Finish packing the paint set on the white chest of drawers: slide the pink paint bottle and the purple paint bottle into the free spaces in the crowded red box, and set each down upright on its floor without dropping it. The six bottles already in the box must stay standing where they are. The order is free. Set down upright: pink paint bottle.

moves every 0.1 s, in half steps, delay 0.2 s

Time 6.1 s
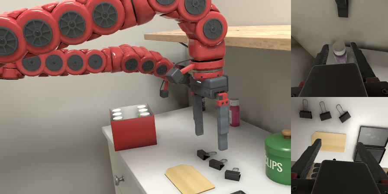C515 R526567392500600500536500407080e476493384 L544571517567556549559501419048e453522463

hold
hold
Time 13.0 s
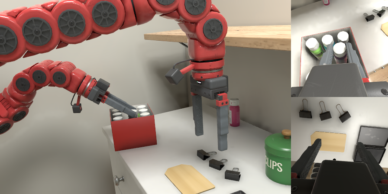C515 R525567392500600500536500407080e477492384 L481569455581559500500500400028e383554460

hold
hold
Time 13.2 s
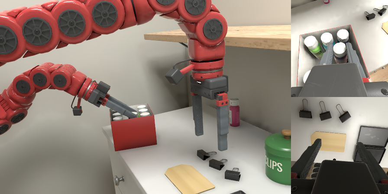C515 R525567392500600500536500407080e477492384 L481570455581559500501500400028e383554459

L499500497500500500510
L499500497500500500509
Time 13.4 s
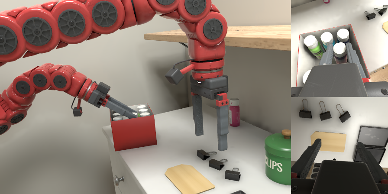C515 R525567392500600500536500407080e477492384 L481570455581559501501500400028e382554459

hold
hold
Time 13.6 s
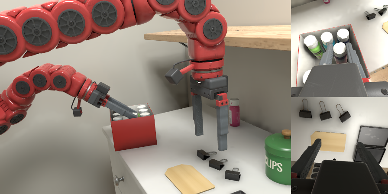C515 R525567392500600500536500407080e477492384 L481570455581559501501500400031e382554459

L498494499
L498480499
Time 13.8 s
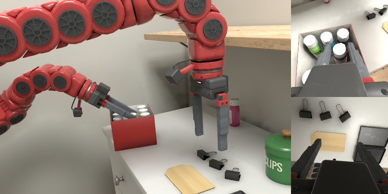C515 R526567392500600500536500407080e477493384 L481570455581559501501500400037e382555459

L501460498500502500500
L517432503e542464527
